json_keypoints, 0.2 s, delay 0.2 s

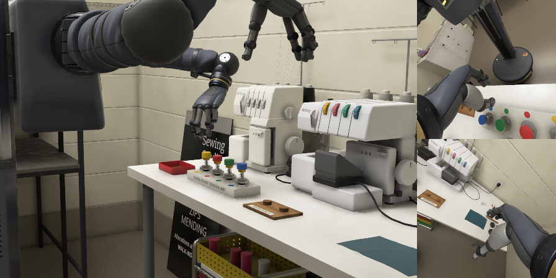R 380 -362 1138, 0 0 -100, 100 0 0, 96, tips 15 -12 123, 21 106 124, 4 106 125, -13 107 122, -28 104 102. L 479 173 915, 1 0 -100, 84 55 1, 36, tips 15 -21 125, 24 -72 126, 6 -72 125, -10 -40 66, -21 -39 60. Base. Camera -169 -1252 1134, 42 90 -15, 91 -42 1
{"right": {"points": [380.5, -362.4, 1258.1, 322.4, -362.4, 1138.2, 438.4, -362.5, 1138.0], "thumb": [14.9, -12.0, 123.1], "index": [21.1, 105.7, 124.2], "middle": [3.9, 106.3, 125.3], "ring": [-12.5, 106.7, 121.6], "little": [-28.1, 104.4, 102.2]}, "left": {"points": [478.3, 172.9, 1035.2, 502.7, 188.8, 915.5, 455.7, 158.1, 915.0], "thumb": [15.1, -21.1, 124.5], "index": [23.7, -72.1, 125.7], "middle": [6.3, -72.5, 125.3], "ring": [-9.7, -40.5, 65.9], "little": [-21.0, -39.0, 59.6]}, "base": [0.0, 0.0, 0.000]}

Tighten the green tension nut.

{"right": {"points": [380.3, -362.3, 1258.0, 322.2, -362.4, 1138.0, 438.2, -362.5, 1138.0]}, "left": {"points": [443.9, 170.6, 1046.1, 463.0, 191.8, 926.2, 425.9, 149.8, 926.0], "thumb": [15.3, -21.2, 124.5], "index": [23.7, -71.4, 125.7], "middle": [6.3, -72.5, 125.2], "ring": [-9.7, -40.5, 65.5], "little": [-21.6, -38.9, 59.5]}}
